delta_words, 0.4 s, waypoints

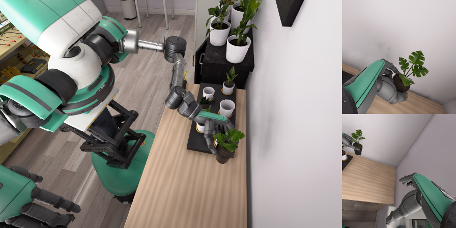R -260 359 88, 8 99 12, 85 0 -53, 96, tips 15 -12 123, 21 106 124, 4 106 125, -13 107 122, -28 104 102. L 134 511 256, 23 53 -82, -96 0 -27, 35, tips 15 -12 124, 15 -80 125, 7 -44 67, -10 -40 59, -21 -40 54. Camera 723, -5 79 61, 100 7 0

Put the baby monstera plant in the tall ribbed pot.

R right 0 tipaway 0 L right 20 up 60 away 84 tipaway 0 close 15t501491499i501508499m500499496r500499498l500499498
